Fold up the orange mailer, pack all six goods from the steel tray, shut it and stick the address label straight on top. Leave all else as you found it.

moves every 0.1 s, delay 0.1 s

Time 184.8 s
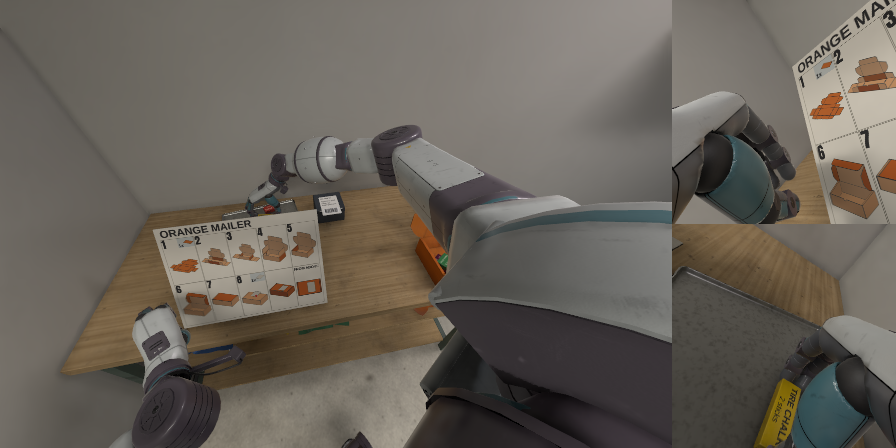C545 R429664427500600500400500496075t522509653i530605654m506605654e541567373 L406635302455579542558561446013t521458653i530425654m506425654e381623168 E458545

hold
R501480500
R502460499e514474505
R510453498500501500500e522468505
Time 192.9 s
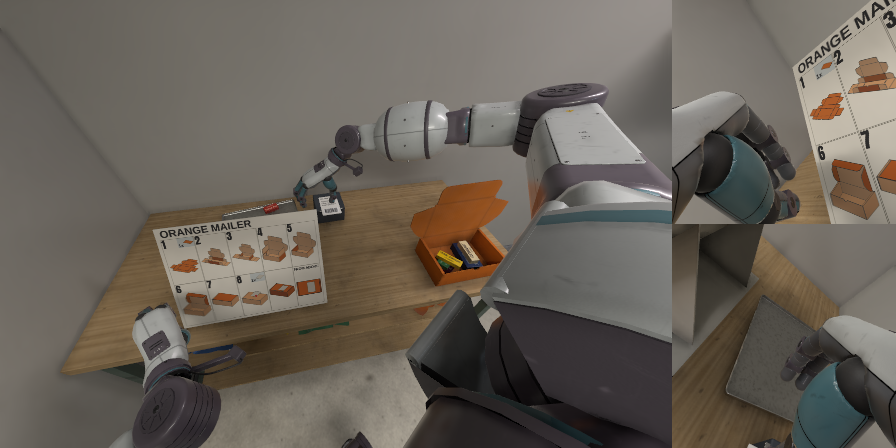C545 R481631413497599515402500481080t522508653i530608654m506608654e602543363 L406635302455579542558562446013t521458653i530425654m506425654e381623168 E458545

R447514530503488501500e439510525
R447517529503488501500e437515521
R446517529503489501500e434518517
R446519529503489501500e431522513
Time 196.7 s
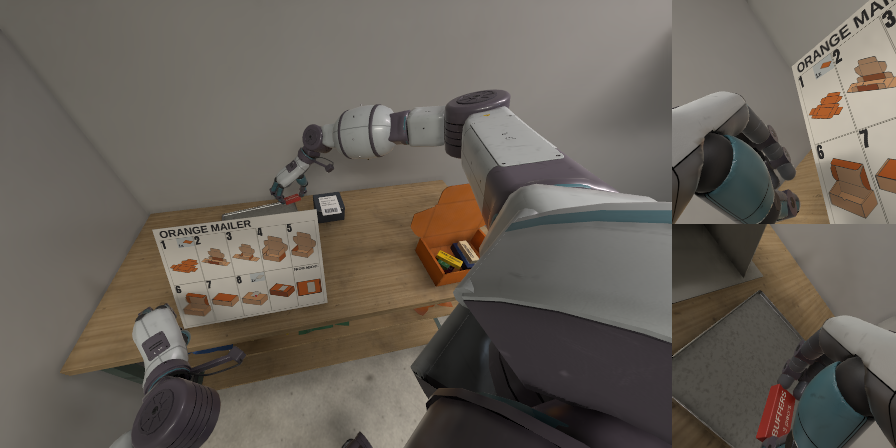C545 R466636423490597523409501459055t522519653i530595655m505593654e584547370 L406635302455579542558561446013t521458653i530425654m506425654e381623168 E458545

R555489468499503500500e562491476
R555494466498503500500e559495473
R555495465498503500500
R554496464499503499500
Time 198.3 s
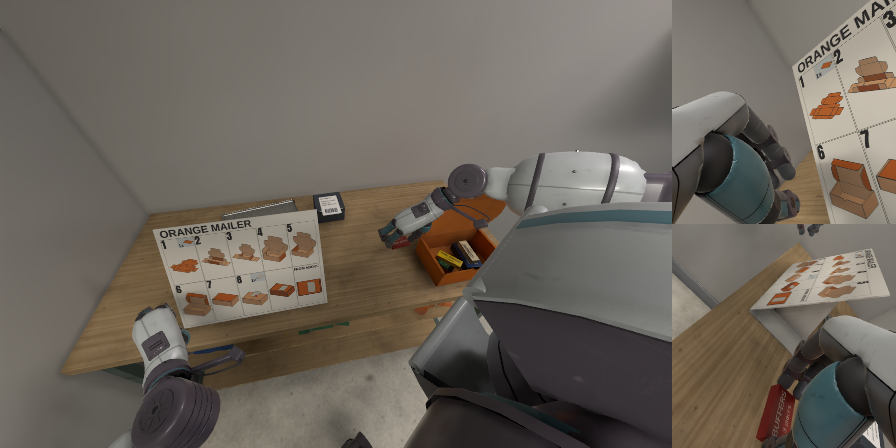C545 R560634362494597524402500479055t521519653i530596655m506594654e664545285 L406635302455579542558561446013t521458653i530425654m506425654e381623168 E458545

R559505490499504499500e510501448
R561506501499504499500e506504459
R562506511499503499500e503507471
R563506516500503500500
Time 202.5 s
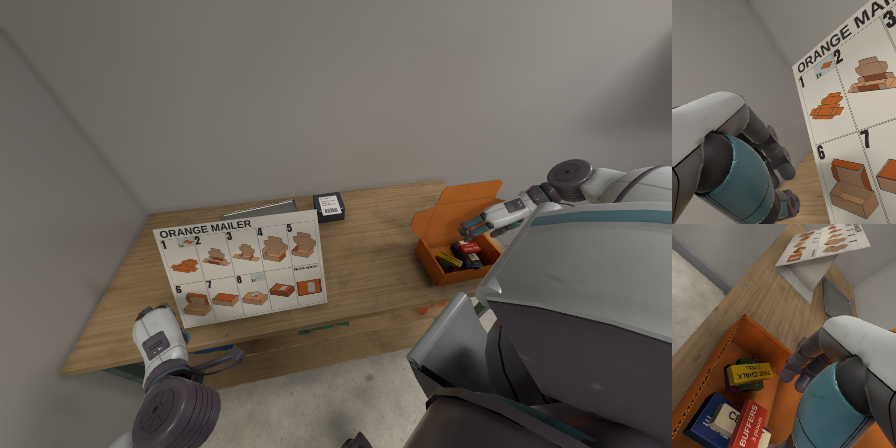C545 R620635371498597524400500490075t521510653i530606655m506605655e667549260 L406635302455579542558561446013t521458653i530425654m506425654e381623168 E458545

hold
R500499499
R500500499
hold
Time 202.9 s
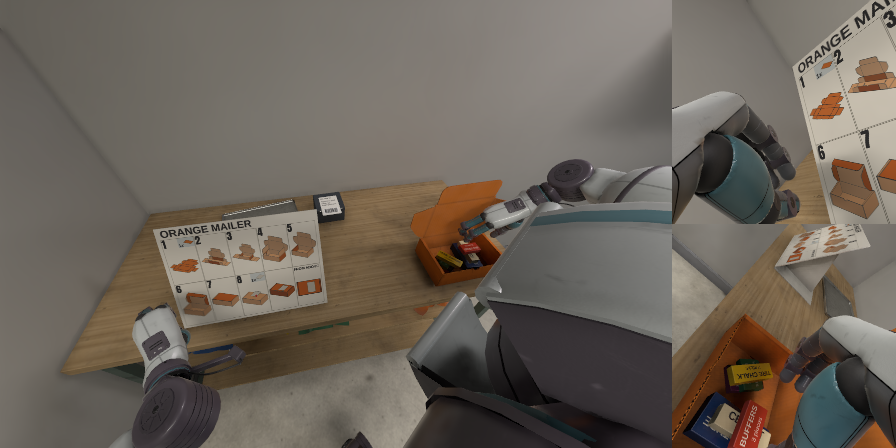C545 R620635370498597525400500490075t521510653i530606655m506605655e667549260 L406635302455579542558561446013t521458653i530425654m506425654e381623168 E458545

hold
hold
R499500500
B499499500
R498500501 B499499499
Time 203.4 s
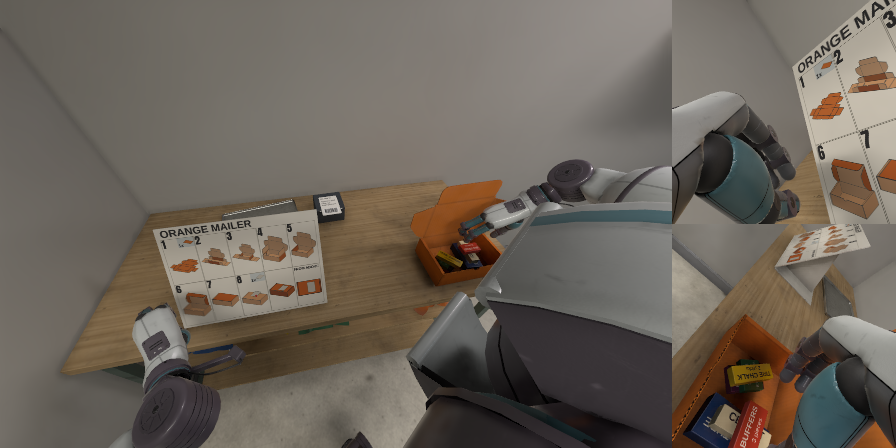C545 R620635370498597525400500490075t521510653i530606655m506605655e667549260 L406635302455579542558561446013t521458653i530425654m506425654e381623168 E458545

R498500501 B499499499
R497500501e500503501 B499498499
R495500500e500503501 B499498498
R495500501e500501502 B498497498
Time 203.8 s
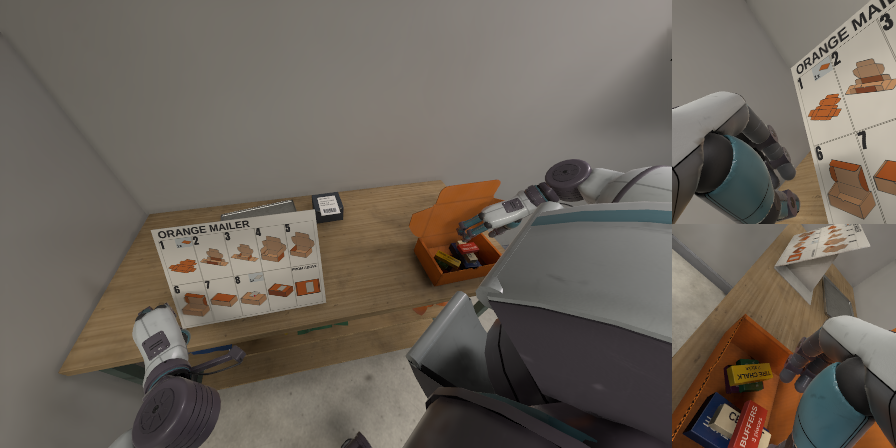C545 R618635371498597525400500490075t521510653i530606655m506605655e667550261 L406635302455579542558562446013t521458653i530425654m506425654e381623168 E458545

R494500501 B498497498
R493500501500499500500 B497497498
R492500501 B497496497
R491500501500499500500 B497495497
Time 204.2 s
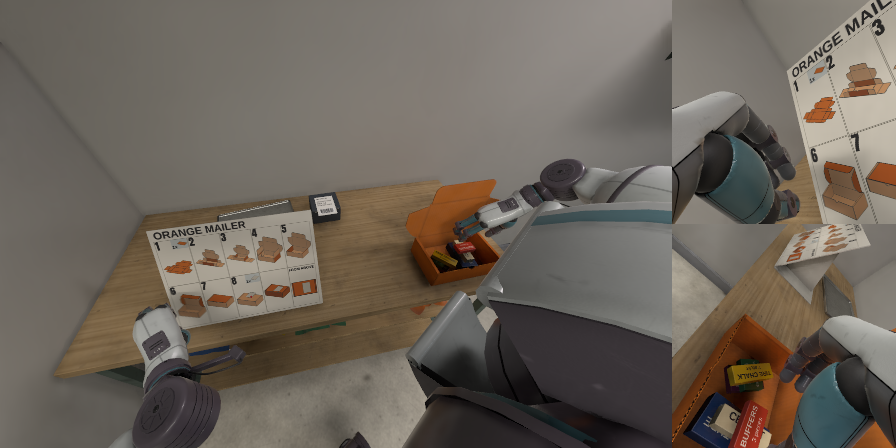C545 R615635371498597524401500490075t521510653i530606655m506605655e667550262 L406635302455579542558561446013t521458653i530425654m506425654e381623168 E458545

R491500502 B497495497
R490500502 B496495496
R490500502500499500500 B496495496
R489500501 B496494496
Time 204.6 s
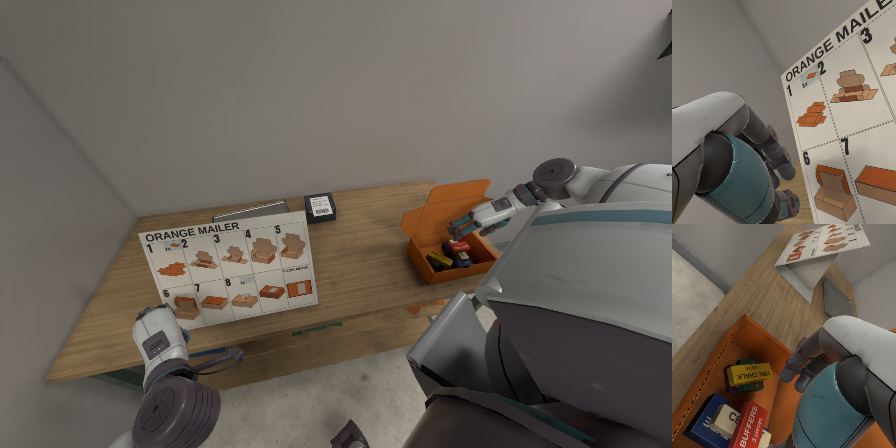C545 R611635372498597524401500489075t521510653i530606655m506605655e667549264 L406635302455579542558561446013t521458653i530425654m506425654e381623168 E458545

R487500502500499500500 B496494496
R487500502 B495494495
R486500503500499500500 B495493495
R485500502 B495492494
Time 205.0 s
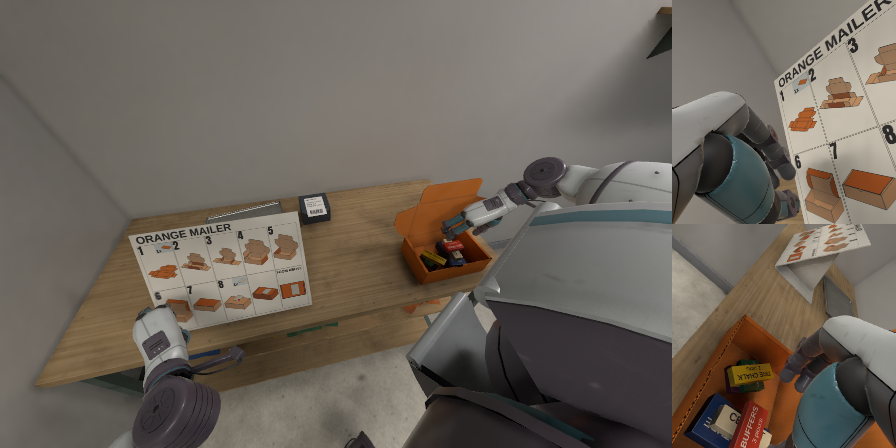C545 R605635373498597524401501487075t521510653i530606655m506605655e667549268 L406635302455579542558561446013t521458653i530425654m506425654e381623168 E458545

R485500502500499501500 B494492494
R484500502500498501500 B494492494
R483500502 B494492494
R482500502500499500500 B494491494
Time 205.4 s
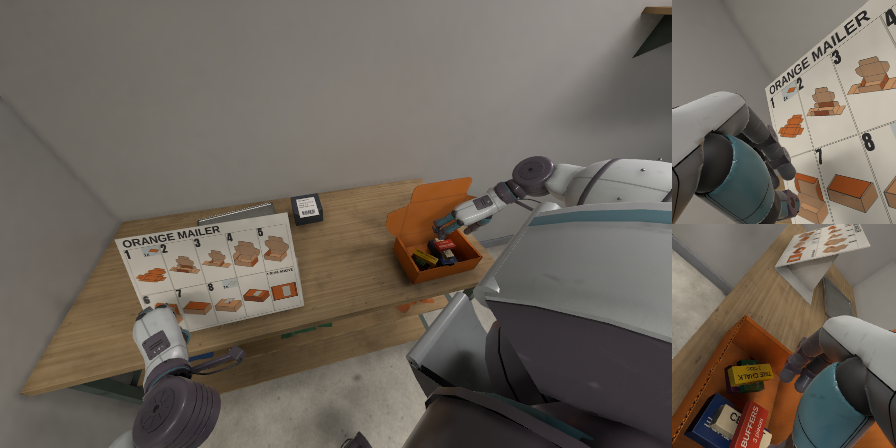C545 R598635374496597524401500485075t521510653i530606655m506605655e666549272 L406635302455579542558562446013t521458653i530425654m506425654e381623168 E458545

R482500502500499500500 B493491494
R481500503500498500500 B493491493
R481500503 B493490493
R480500502500499500500 B493489493
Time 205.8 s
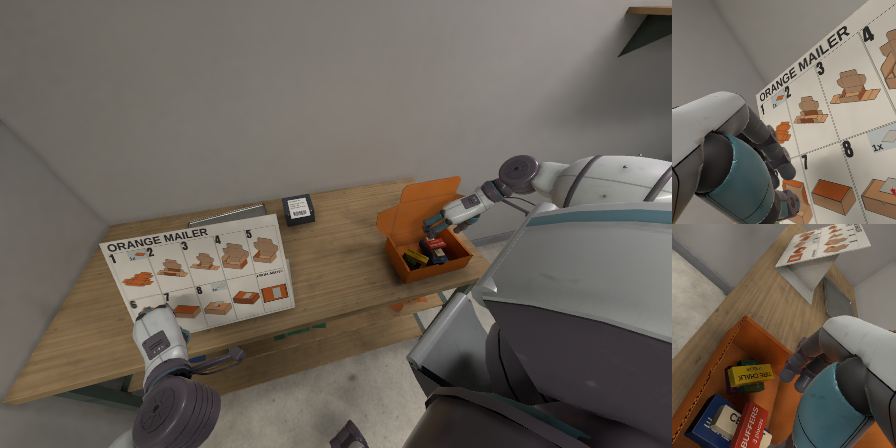C545 R590635376496597524401500484075t521510653i530606655m506605655e665548277 L406635302455579542558562446013t521458653i530425654m506425654e381623168 E458545

R479501502500498500500e497502513 B492489493
R479501502 B492490492
R478500502500498500500 B492489492
R477498501 B492489492
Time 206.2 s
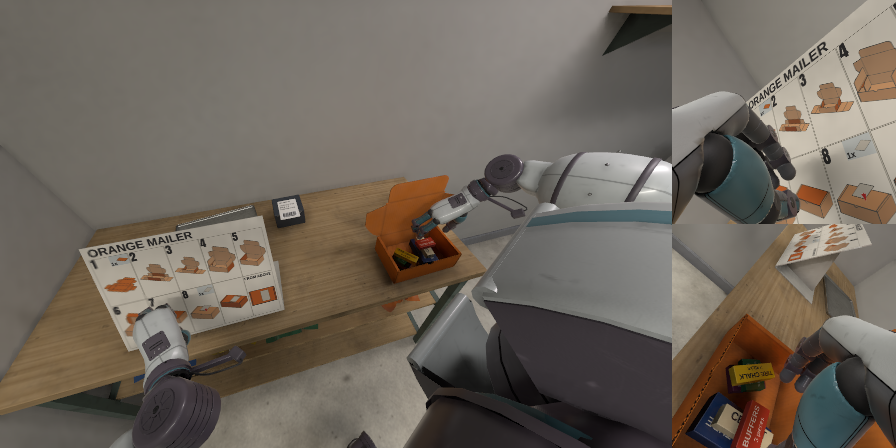C545 R579635376496597524402501481075t521510653i530606655m506605655e663547283 L406635302455579542558562446013t521458653i530425654m506425654e381623168 E458545

R477500502500498501500 B491489492
R476500502 B491488491
R476500501500498500500 B491488491
R476500501 B491488491
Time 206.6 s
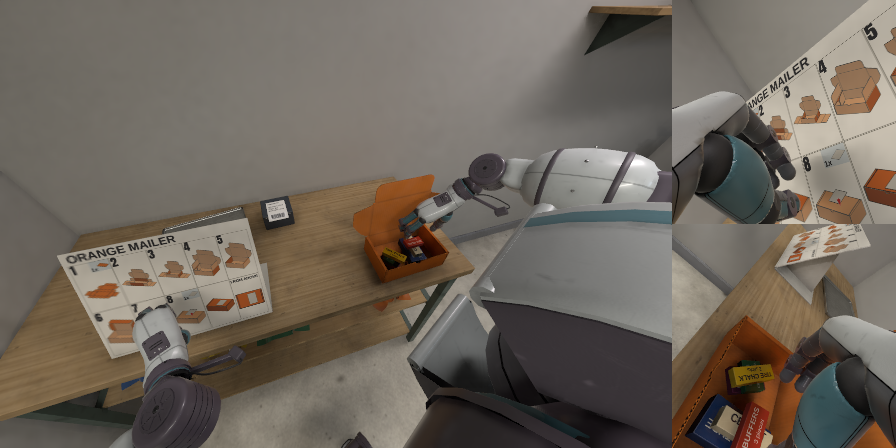C545 R570635377495597524402500478075t521510653i530606655m506605655e662546290 L406635302455579542558562446013t521458653i530425654m506425654e381623168 E458545

R475500502500498500500 B491487491
R474500501 B491487491
R474500501500498501500e494503517 B491487491
R474500501 B491487491
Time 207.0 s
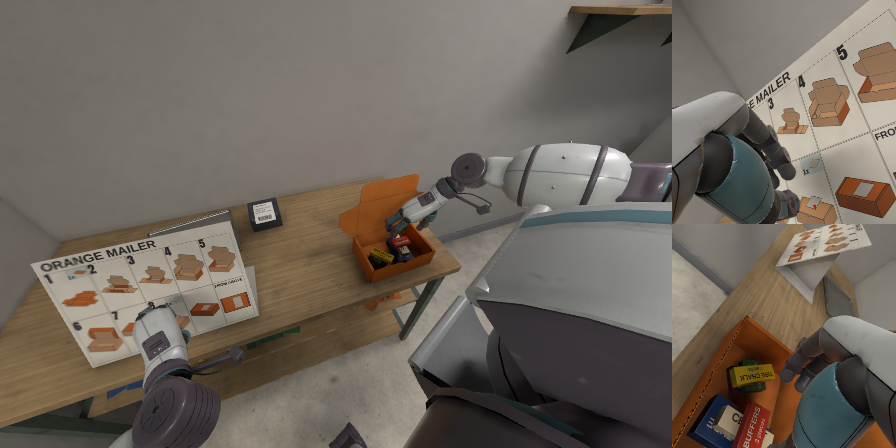C545 R559635378495597523403500476075t521510653i530606655m506605655e660546299 L406635302455579542558561446013t521458653i530425654m506425654e381623168 E458545

R474499501500498500500 B490487491
R474500500500498500500 B490487490
R472500500501498500500 B490487490
R472500500500498500500 B490486490
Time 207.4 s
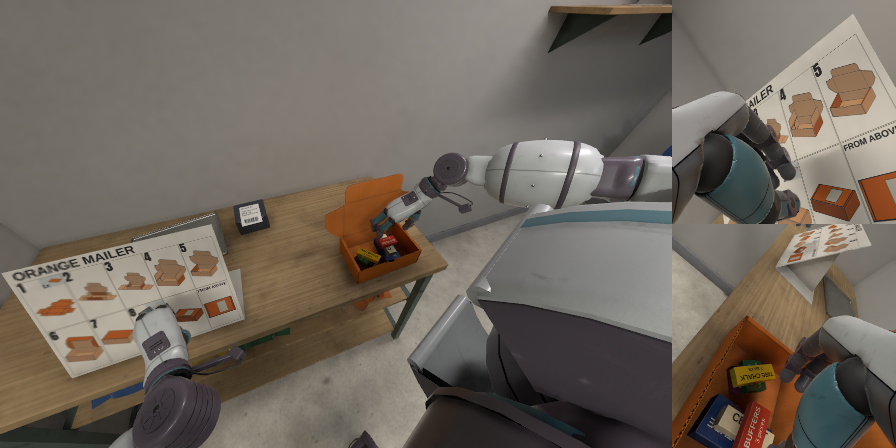C545 R546635378494597523404501473075t521510653i530606655m506605655e654546309 L406635302455579542558562446013t521458653i530425654m506425654e380623168 E458545

R472500500500498500500 B490486490
R473500500500498501500 B490486490
R472500499500498501500 B490486490
R471500499500498500500 B490486490
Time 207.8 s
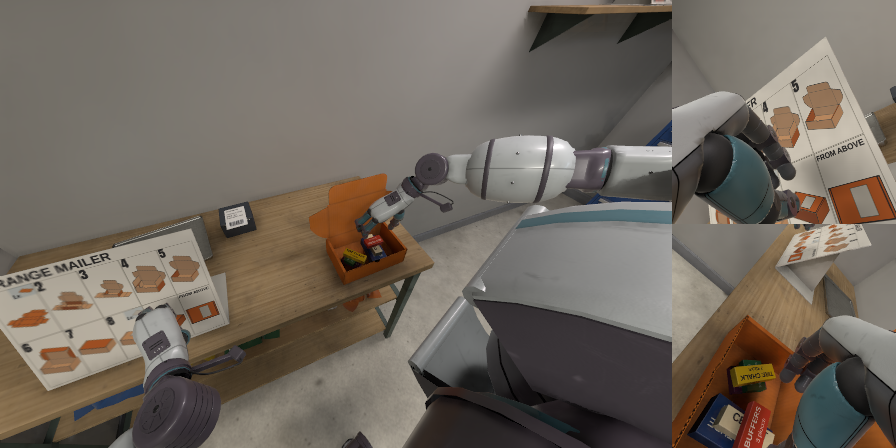C545 R535635378493597523404500471075t521510653i530606655m506605655e650545318 L406635302455579542558562446013t521458653i530425654m506425654e381623168 E458545

R471500499500498500500 B490486490
R471500499500498500500 B489486490
R472500499500498501500 B489486490
R472499498501498501500 B489485490
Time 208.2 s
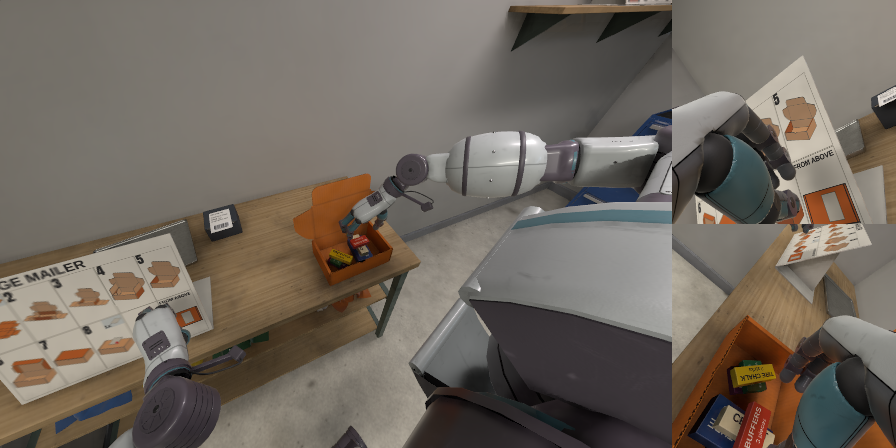C545 R522635378493597523405500468075t521510653i530606655m506605655e643545328 L406635302455579542558561446013t521458653i530425654m506425654e381623168 E458545

R472499497501498500500 B490485489
R471500497500498500500 B490486489
R471501498500498500500 B490486490
R470500498500498500500 B489486490
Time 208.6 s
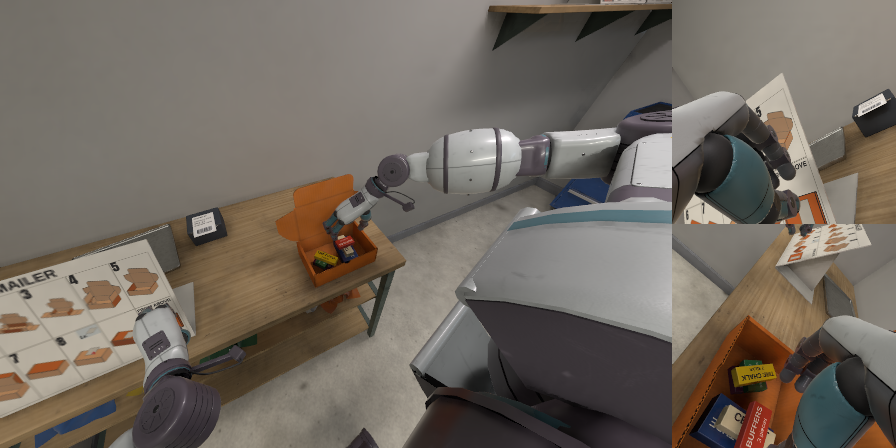C545 R510635377492597523406501465075t521510653i530606655m506605655e635545338 L406635302455579542558562446013t521458653i530425654m506425654e381623168 E458545

R471499497500497501500 B489486490
R472499497 B490486490
R472500497500498500500 B490485490
R471501497500498500500 B489485490
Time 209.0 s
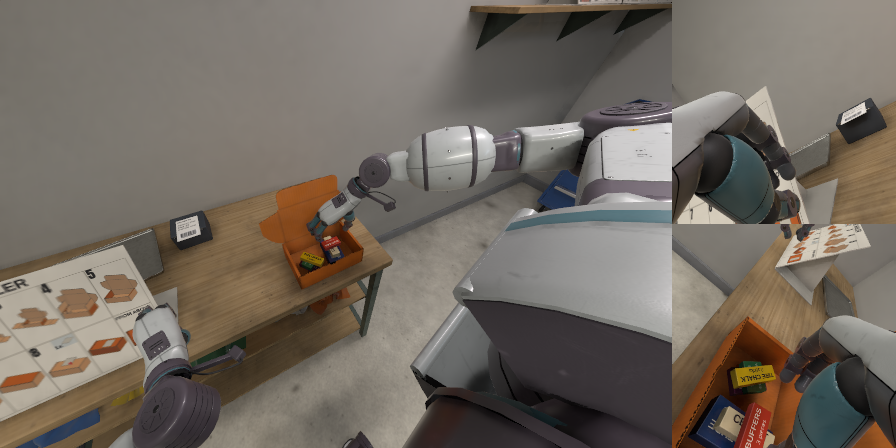C545 R497635376491597522408500462075t521510653i530606655m506605655e626546347 L406635302455579542558562446013t521458653i530425654m506425654e381623169 E458545

R472501497500498500500 B489486490
R473500496500498500500e477497518 B490486490
R472499495500498500500 B490486490
R472499496501498501500 B490486490
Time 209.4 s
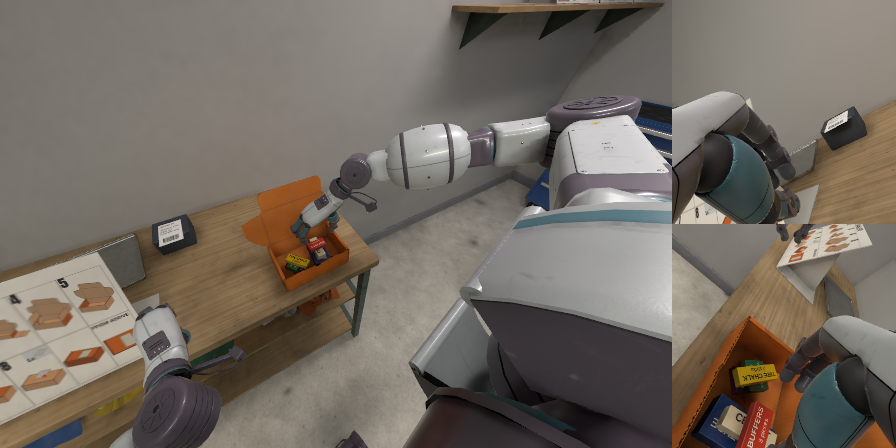C545 R483635374491597522409500459075t521510653i530606655m506605655e615545355 L406635302455579542558562446013t521458653i530425654m506425654e380623168 E458545

R473501496500498500500 B490487490
R474500496500498500500 B490487490
R474500495500498500500 B490487490
R474500495500498501500 B491487490
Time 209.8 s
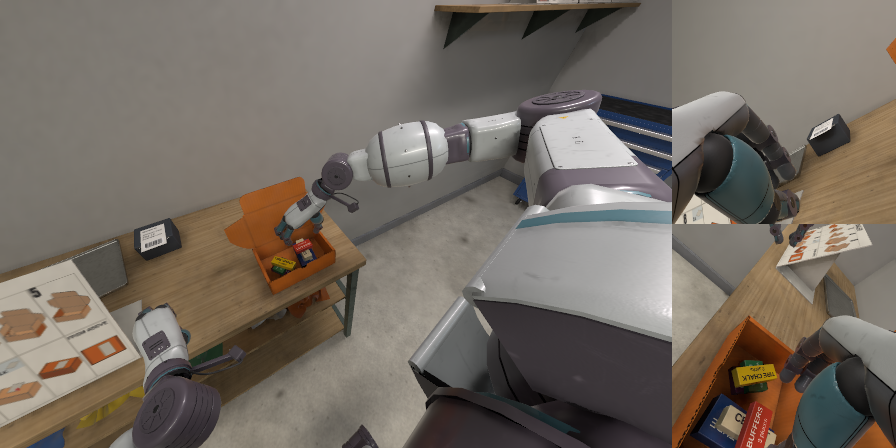C545 R471635372490597522410501456075t521510653i530606655m506605655e604546361 L406635302455579542558562446013t521458653i530425654m506425654e381623168 E458545

R474499495500498501500 B491487491
R474499495e475497512 B491487491
R475500495500498500500 B490487491
R476500495 B491487491
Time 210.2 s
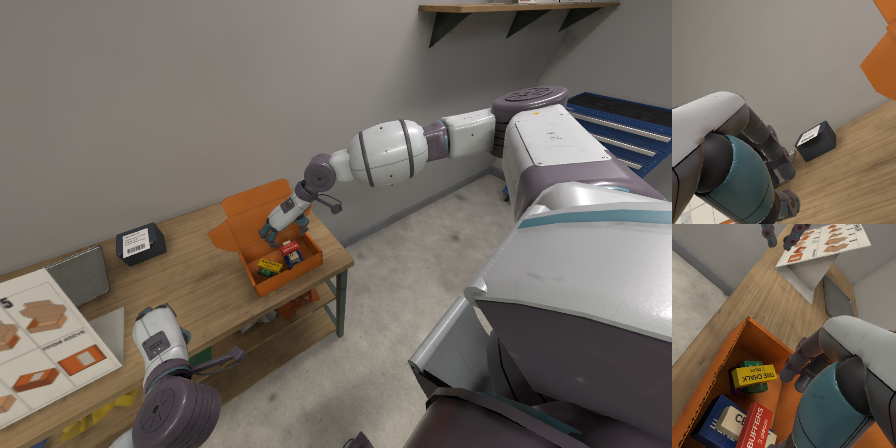C545 R462635370489597521411500454075t521510653i530606655m506605655e595545366 L407635302455579542558561446013t521458653i530425654m506425654e381623168 E458545

R476500494500498500500 B491488491
R476500495 B491488491
R477500495501498500500 B491488492
R478499495 B492488492
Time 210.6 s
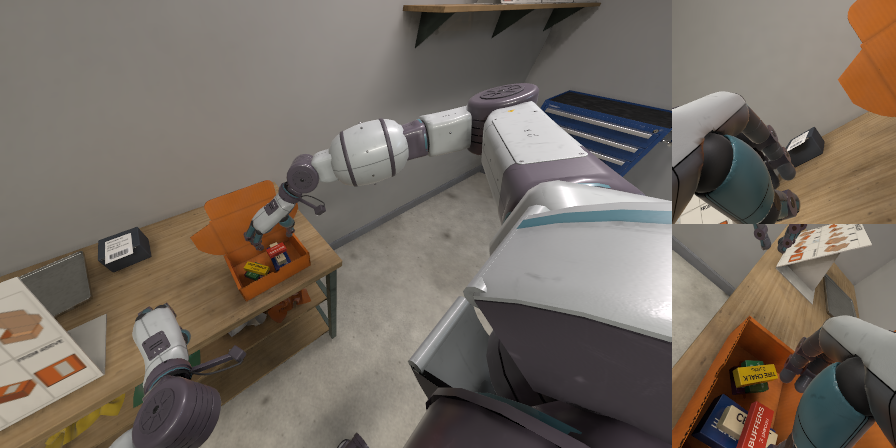C545 R451635368489597521413501452075t521510653i530606655m506605655e585545370 L406635302455579542558562446013t521458653i530425654m506425654e381623168 E458545

R478500495500499501500e478498506 B492489492
R478500495500498501500 B492489492
R479500494 B492489492
R480501494500499500500 B493490493
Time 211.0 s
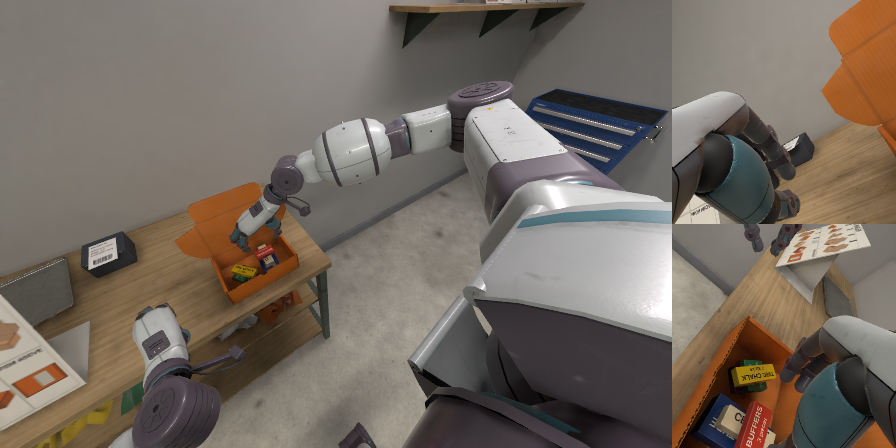C545 R442635366488597521414500450075t521510653i530606655m506605655e575545373 L406635302455579542558561446013t521458653i530425654m506425654e381623168 E458545

R481500495500499500500 B493490493
R481499495500498500500 B493490493
R482500495 B493491493
R483500495500499500500e481498503 B493491493
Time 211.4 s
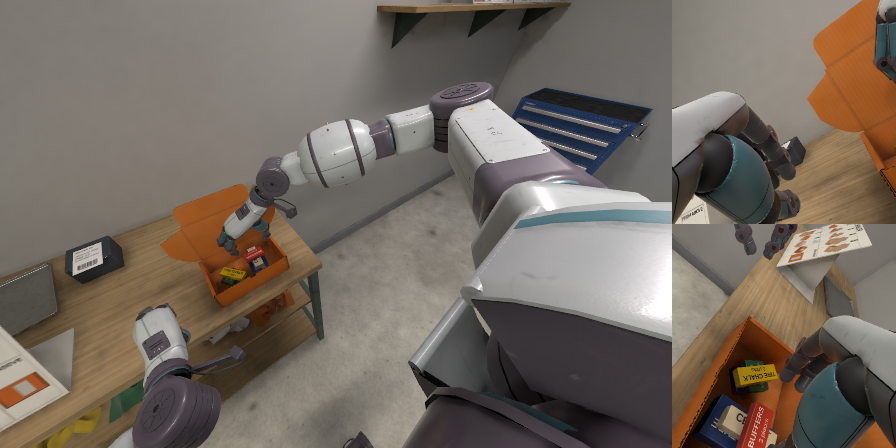C545 R433635364488597521415500448075t521510653i530606655m506605655e567546374 L406635302455579542558561446013t521458653i530425654m506425654e381623168 E458545

R483500495500499500500e482497503 B493491494
R483499495500499501500 B494491494
R485500495500499500500 B494492494
R485500496500499500500 B495493494
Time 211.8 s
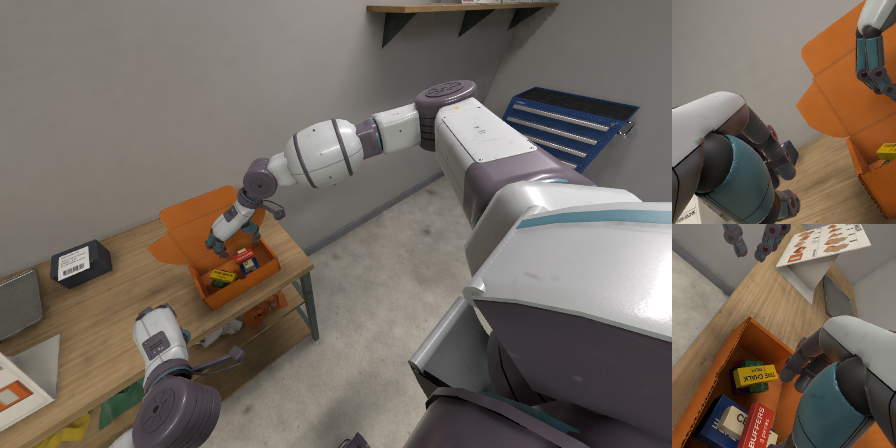C545 R426635362487597520415500447075t521510653i530606655m506605655e560546375 L406635302455579542558562446013t521458653i530425654m506425654e381623168 E458545

R486501496500499500500 B495493495
R486500496500499500500 B495493495
R487499496 B495493495
R488499496501499501500 B495494496
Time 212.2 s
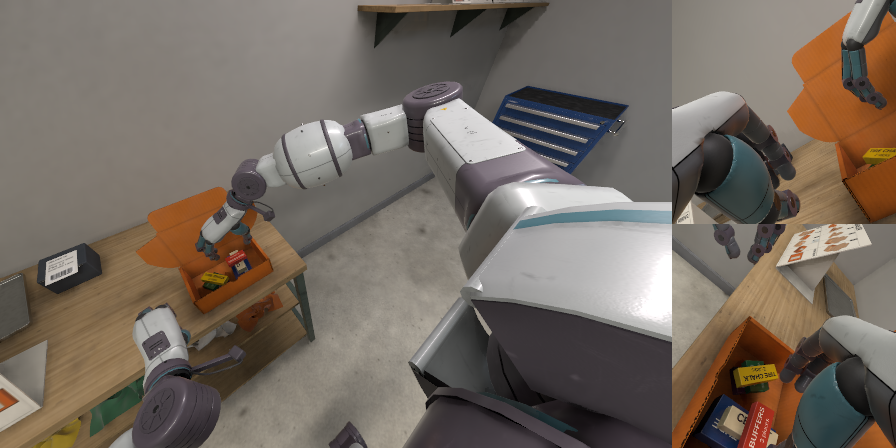C545 R420635360488597520416500446075t521510653i530606655m506605655e554546376 L406635302455579542558561446013t521458653i530425654m506425654e381623168 E458545

R489500496e488498501 B496494496
R490500496500499500500e489498501 B496494496
R490500497e490500500 B496495496
R491501498500499500500e491501499 B497496497
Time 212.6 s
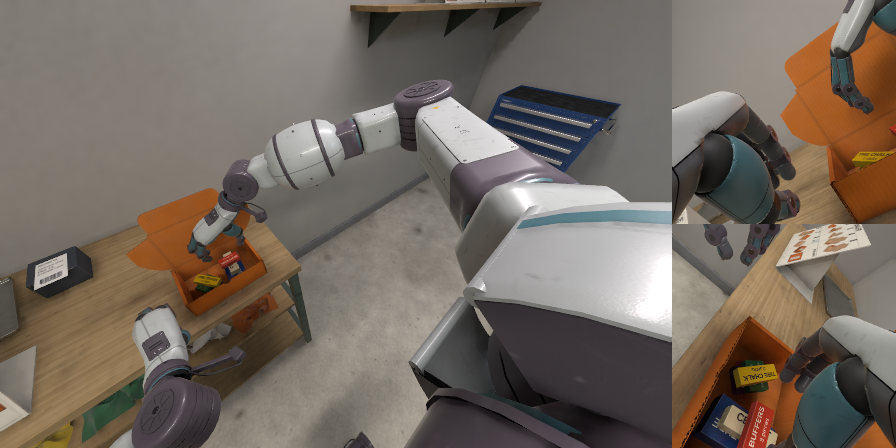C545 R416635358487597520417500444075t521510653i530606655m506605655e549546376 L407635302455579542558562446013t521458653i530425654m506425654e381623168 E458545

R492500498e492500500 B497496497
R493500497 B497496497
R494501497 B498496498
R494498499500499500500 B498497498
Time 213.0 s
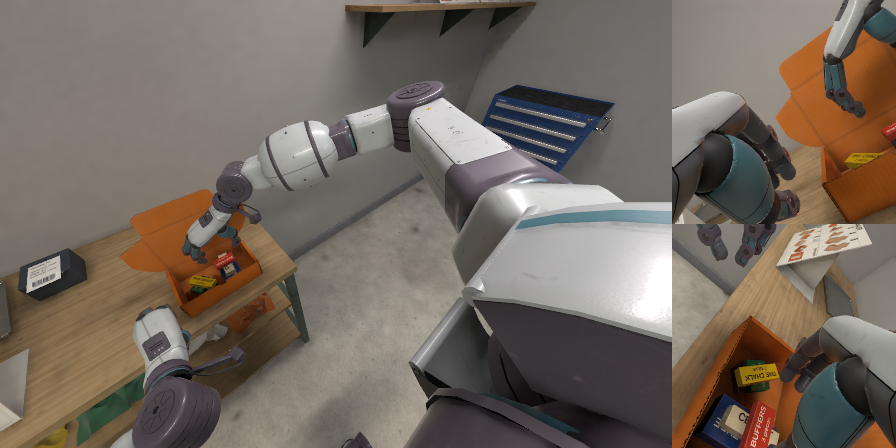C545 R413635358487597520417500444075t521510653i530606655m506605655e546546376 L407634302455579542558562446013t521458653i530425654m506425654e381623168 E458545

R495500499 B498498498
R496501498 B498498498
R496499498
B499499499
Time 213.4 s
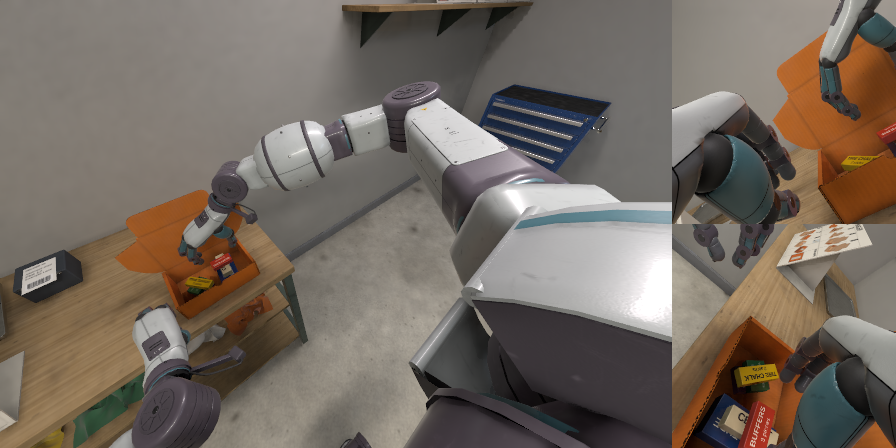C545 R411635357487597520418500443075t521510653i530606655m506605655e544546376 L406635302455579542558562446013t521458653i530425654m506425654e381623168 E458545

R499500500
R499501500
R499500500
hold
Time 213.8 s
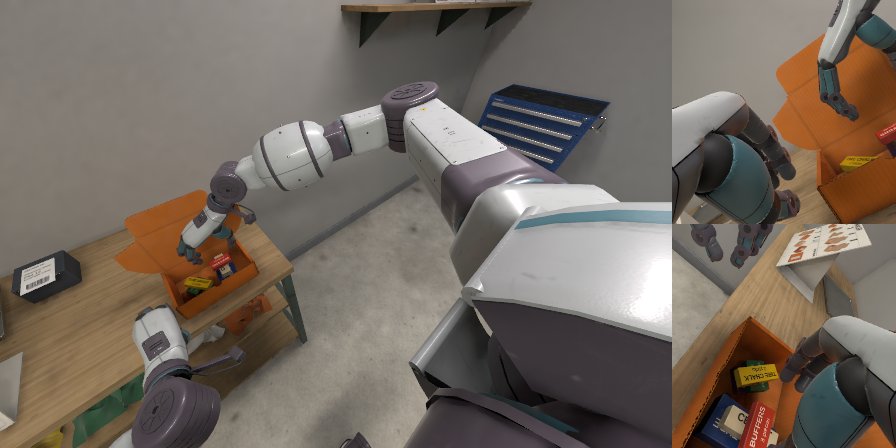C545 R410635357487597520418500443075t521510653i530606655m506605655e543546376 L407635302455579542558561446013t521458653i530425654m506425654e381623168 E458545

hold
hold
E504500
E522496
E553491
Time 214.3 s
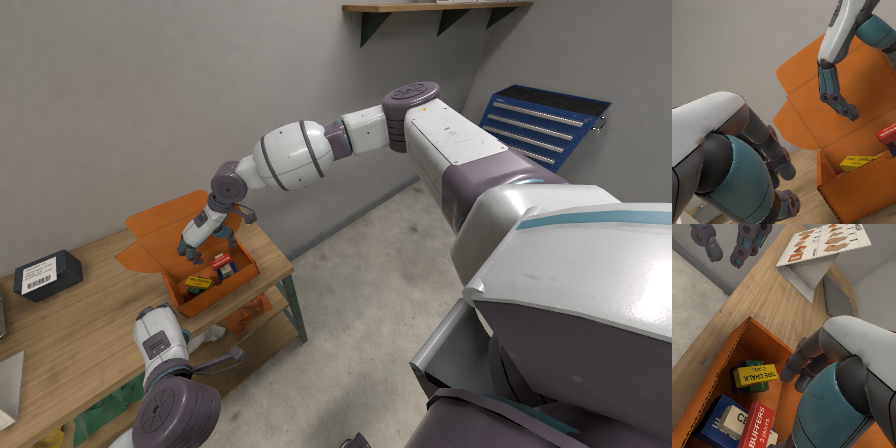C545 R413635359487597520416500445075t521510653i530606655m506605655e547546375 L408635304456579543556561445013t521458653i530425654m506425654e380623171 E459545

E587485
E613481
E625479
E621480
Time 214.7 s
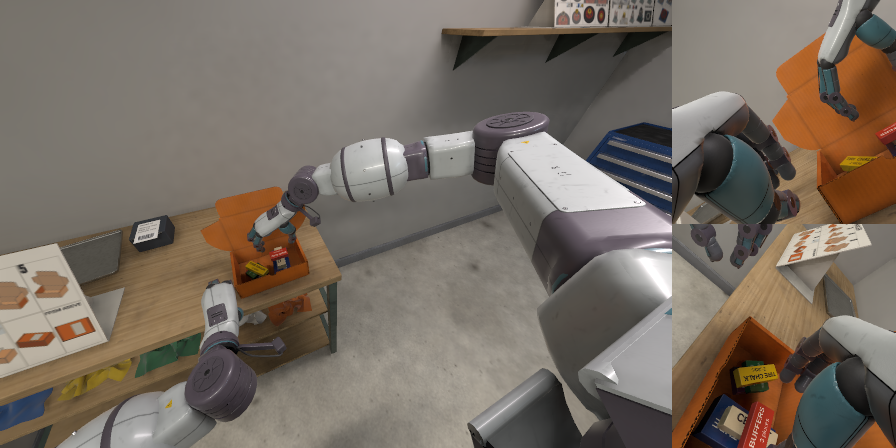C541 R475637383497597524401500484075t521510653i530606655m506605655e603548342 L448636335478579557528561426013t521458653i530425654m506425654e367625225 E484541

E601483
E567488
hold
hold
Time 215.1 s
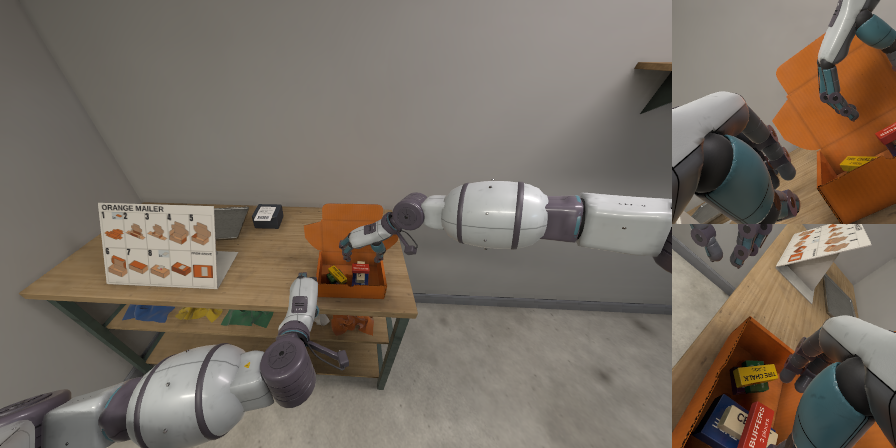C537 R531638382505597523402500520075t521510653i530606655m506605655e637550299 L489638346499579561501561421013t521458653i530425654m506425654e375626272 E504537

hold
hold
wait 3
Re501508498
Re503519495
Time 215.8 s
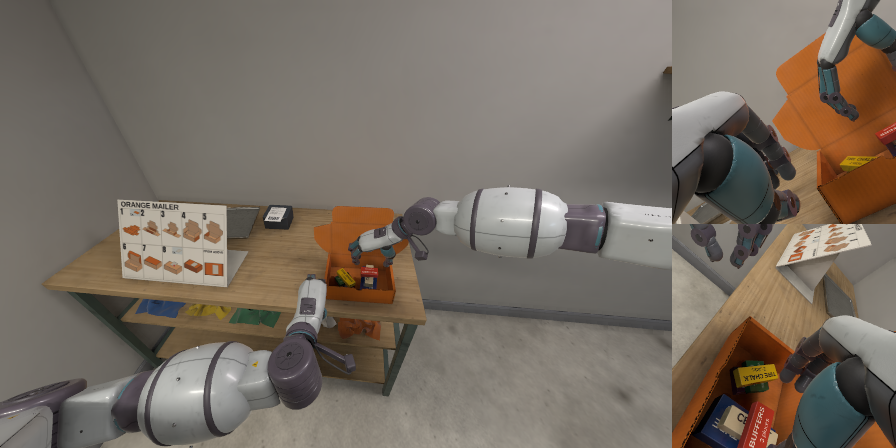C537 R533638381505597523402500521075t521510653i530606655m506605655e638551297 L490638346500579562500562421013t521458653i530425654m506425654e376626274 E505537

Re504525494
R500501500e503527494
Re502527494
Re501526493
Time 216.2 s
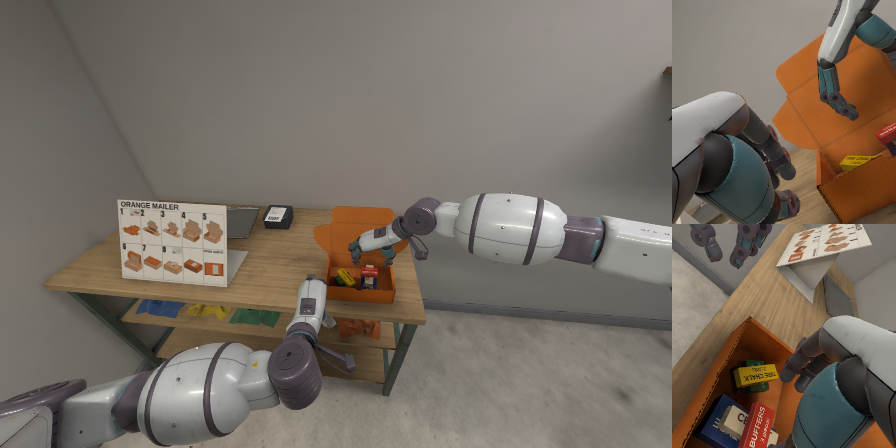C537 R533638381505597523402500521075t521510653i530606655m506605655e640562294 L490638346500579561500561421013t521458653i530425654m506425654e376626273 E505537

Re500527493
Re499526493
Re498526494
Re497526494
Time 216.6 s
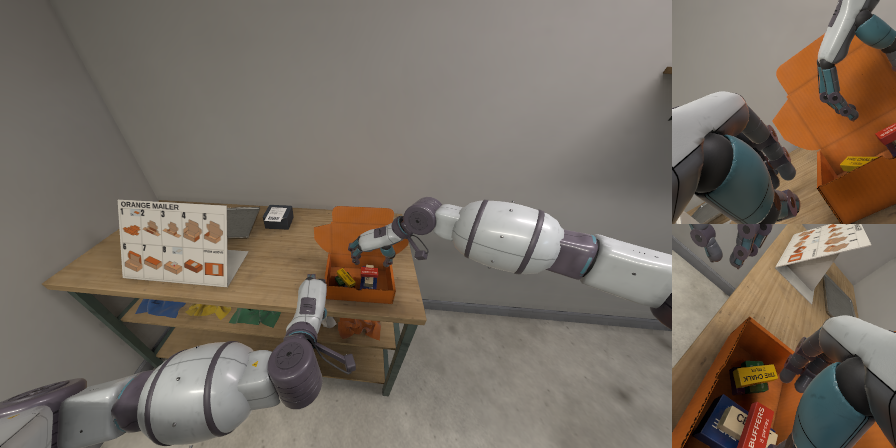C537 R533638381506597523402501521075t521510653i530606655m506605655e639573292 L490638347500579561500561421013t521458653i530425654m506425654e376626274 E505537

Re496527494
Re495527493
R500500500e494527493
Re494526494
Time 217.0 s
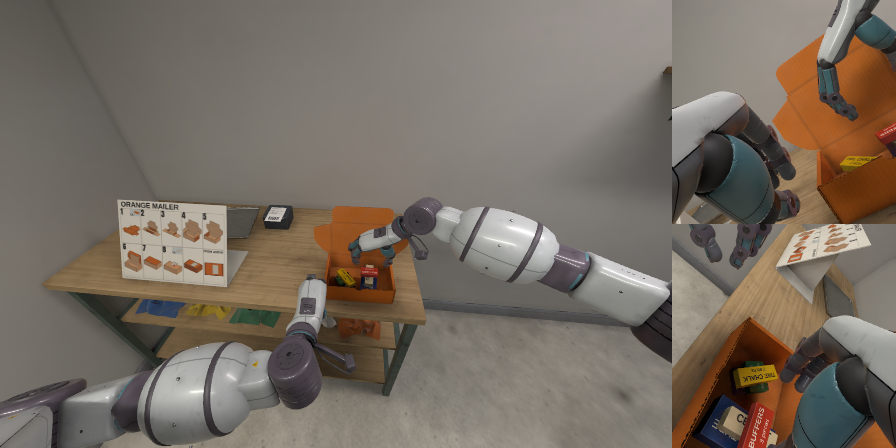C537 R533638381505597523402500521075t521510653i530606655m506605655e637585289 L490638347500579561500561421013t521458653i530425654m506425654e376626274 E505537

hold
hold
hold
hold
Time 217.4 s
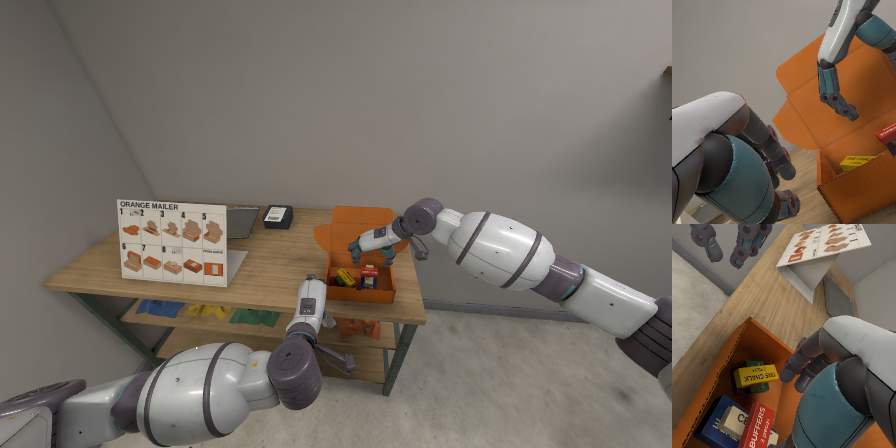C537 R533638381505597523402500521075t521510653i530606655m506605655e636589288 L490637346500579562500562421013t521458653i530425654m506425654e376626273 E505537

hold
R502500499499501501500t500503500m500499500
R511499495496509506500t500506500i500497500m500496500 Lt500503500i500497500m500497500
R521498490492518512500t500509500i500493500m500493500 Lt500504500i500496500m500496500
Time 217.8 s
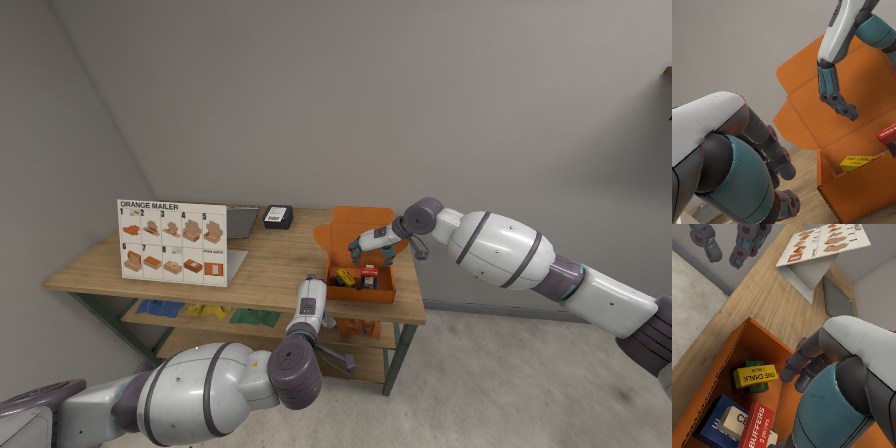C537 R534638381505597522403499523073t521512653i530606655m506605655e638589286 L490638346500579561500561421013t521459654i530425654m506425655e376626273 E505537

R527497487490521514500t500510500i500490500m500490500
R528497485489521515500t500511500i500489500m500489500
R527498487489522514500t500510500i500489500m500489500
R526499488490523513500t500509500i500489500m500495500
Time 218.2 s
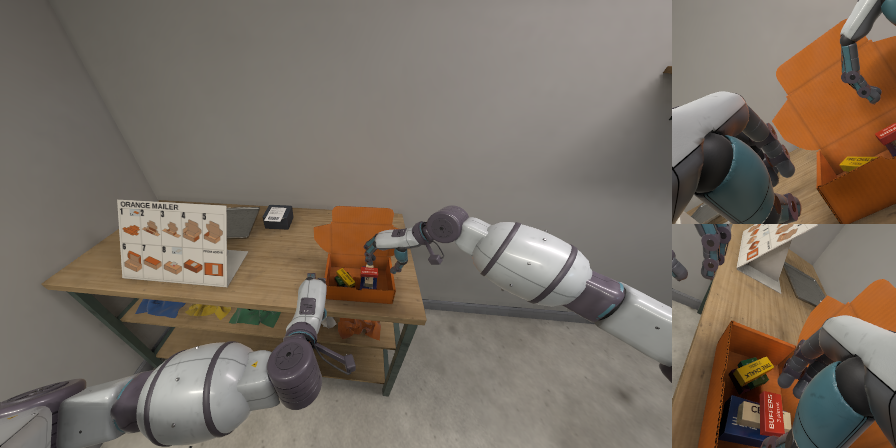C537 R546636374486599507419485557045t521525653i530592655m506591655e648590271 L490638346500579561500561421020t521462654i530421655m506422655e375626274 E505537

R526500491491523512500t500502500i500495500m500495500 L501500503498500500500
R527501493492524510500t500502500i500496500m500496500 L504500505495501499500
R528502497492525507500m500498500 L508501511490502498500
R526503500492525506500t501506499i500495499m500498499 L512501517485503497500
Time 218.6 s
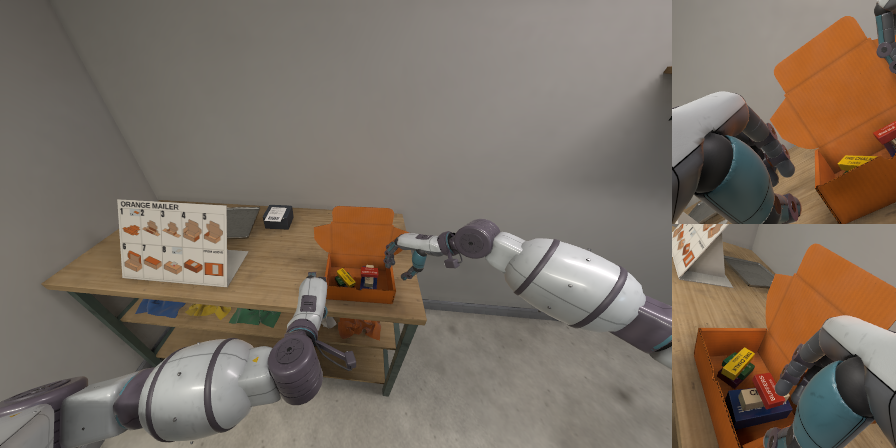C537 R555636371474596502444483581036t521529653i530585655m506586655e656589258 L492638348502582557500557418021t521462654i530421655m506422655e377626276 E505537

R526503505492525506500t500502500i500499500m500499500 L513500521483503497500e510491524
R526503509492524507500i500501500 L513501521483504497500e510490525
R526504518493521509500 L513500520482504496500e511491523
R526506526493518511500 L513502519482504496500e513493522
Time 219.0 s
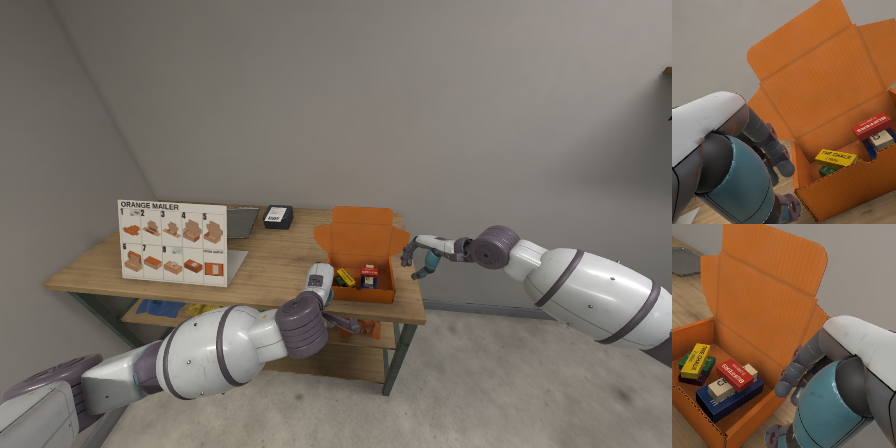C537 R566638373464593501478490597032t521531653i530584655m506585655e658589253 L498639355508593535497535406021t521462654i530421655m506421655e382622286 E505537

R527505537493514514500 L513500520483504497500e514491522
R526508543494511516500 L514502520483504497500e515493521
R522507547495510516500 L515506521484503496500e516495519
R517507548496508514500 L515512519487502497500
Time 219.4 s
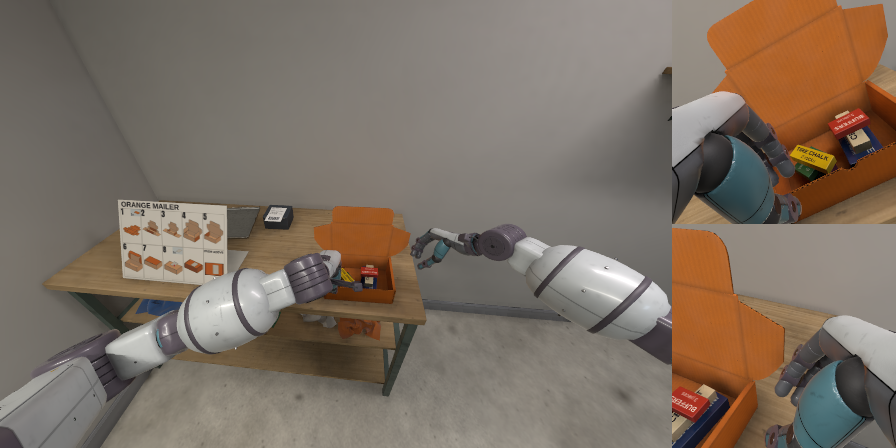C537 R578640392442581501501499600033t521531653i530585655m506585655e653593259 L505641364514599506492507401021t521462654i530421655m506421655e389620296 E505537

R509504550498505513500 L511521513493502498500
R502503548499504511500 L508528507497501499500t500496500i500501500m500502500
R498502532500502506500 L503530503t500493500i500505500m500505500
R498500516501501502500 L500524500
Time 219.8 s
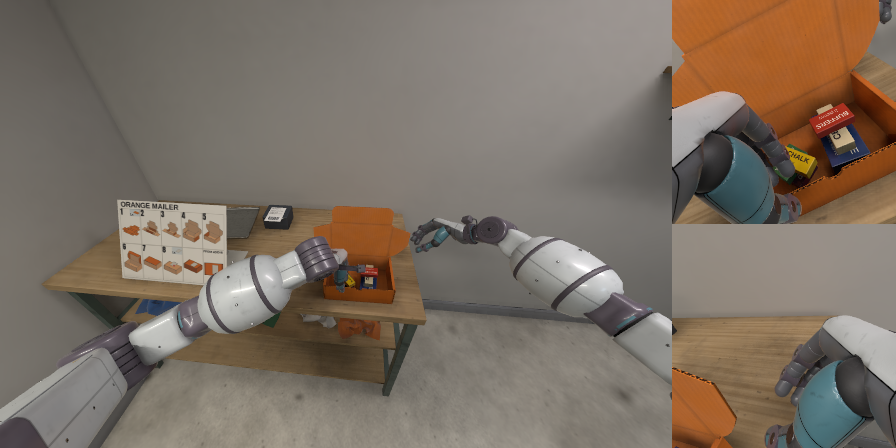C537 R580641410430571502506503600033t521531653i530585655m506585655e642600272 L509650367515599498491499400018t521461654i530422655m506423655e393623296 E505537

R499499505 L500513498t500494500i500505500m500505500
L500504499t500495500i500505500m500505500
Lt500495500i500505500m500505500
Lt500495500i500505500m500505500
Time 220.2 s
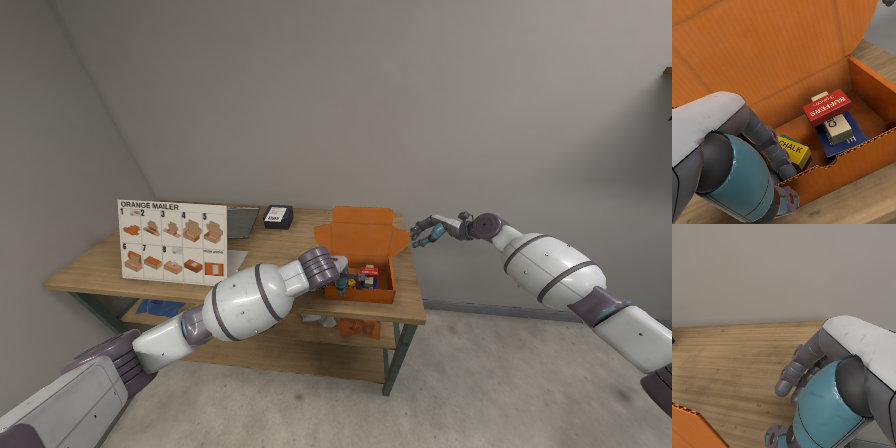C537 R580641412429571503507503600033t521531653i530585655m506585655e641600273 L509655368515599498491500400002t521452654i530429655m506430655e393624295 E505537

Li500505500m500502500
Lt500495498i500503499m500502499
Lt502484494i499508496m500505497
Lt503475490i499514494m500508496
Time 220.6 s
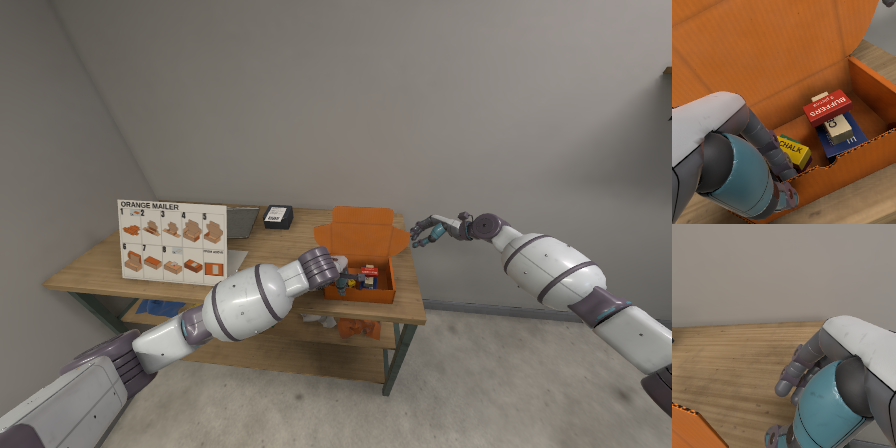C537 R580641412429571503507503600033t521531653i530585655m506585655e642601273 L509655367516599498491500400000t521451654i530432655m506431655e393624294 E505537

Lt503473489i499516493m500509496
Li500517493
R500500500 Lt503474489
hold
Li498516493
hold
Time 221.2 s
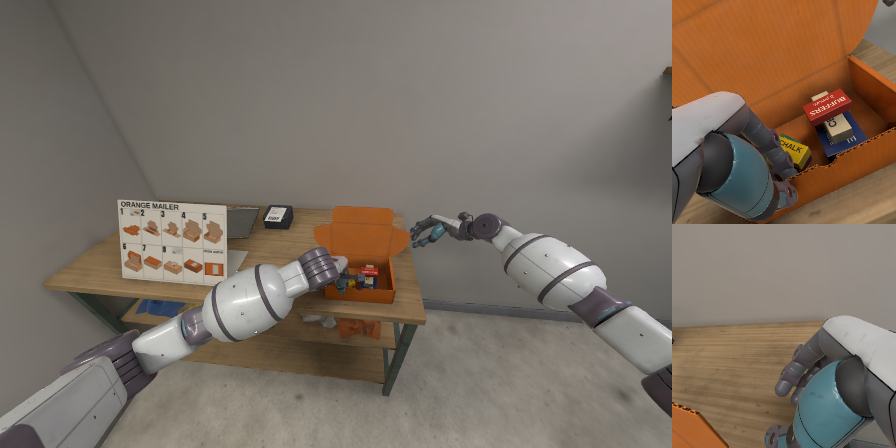C537 R580641412429571503507502600033t521531653i530585655m506585655e641600273 L509655367515599499491500400000t521450653i530432654m506432654e393624294 E505537

L500499500
R500500501 L501498500
hold
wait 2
R482500500 L500501500
